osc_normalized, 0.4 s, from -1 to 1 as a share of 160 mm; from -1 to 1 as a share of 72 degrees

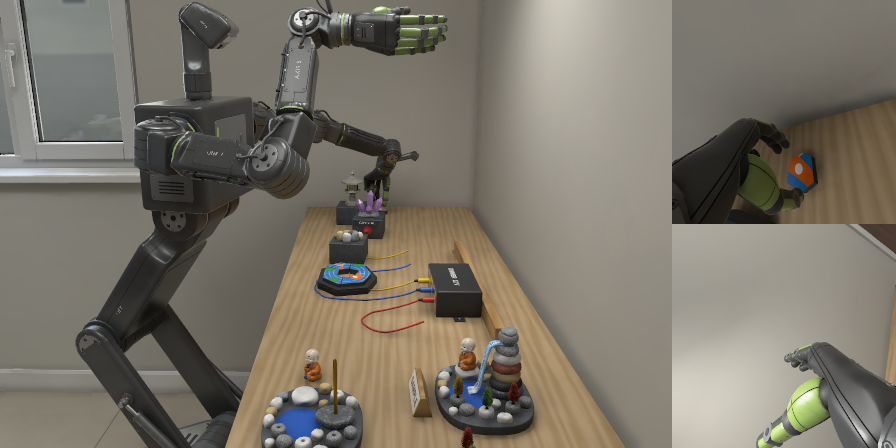R 558 -93 631, 72 67 15, 69 -69 -23, 96, tips 15 -12 123, 21 106 124, 4 106 125, -13 107 122, -28 104 102. L 286 790 49, -2 2 -100, 63 -78 -3, 57, tips 15 -11 124, 24 -83 126, 7 -83 126, -10 -40 66, -22 -39 59. Base. Camera 753 -1347 579, -27 92 -27, 96 28 -1

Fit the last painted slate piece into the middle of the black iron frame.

[0.003, 0.001, -0.001, 0.000, 0.000, 0.000, -1.00, 0.000, 0.000, 0.000, 0.000, 0.000, 0.000, 0.000, 0.000, 0.000, 0.000, 0.000, 0.000, 0.000, 0.000, 0.000, 0.040, 0.014, -0.097, -0.001, 0.001, -0.014, -0.19, 0.000, 0.000, 0.000, 0.000, 0.000, 0.000, 0.000, 0.000, 0.000, 0.000, 0.000, 0.000, 0.000, 0.000, 0.000, 0.000, 0.000, 0.000]
